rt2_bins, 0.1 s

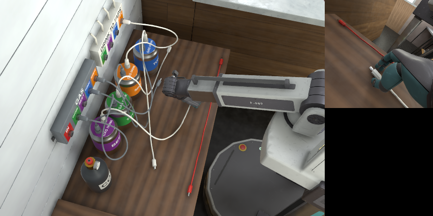R 502 -7 779, 14 -19 -97, -88 -46 -4, 31, tips 15 24 122, 24 71 123, 6 70 123, -9 31 79, -18 32 70. Base. Camera 194 771 2155, 26 -42 -87, -85 -53 0

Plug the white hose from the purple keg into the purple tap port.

0 133 130 128 128 128 128 170 128 128 128 128 128 128 128 128 128 128 128 128 128 128 128 128 128 128
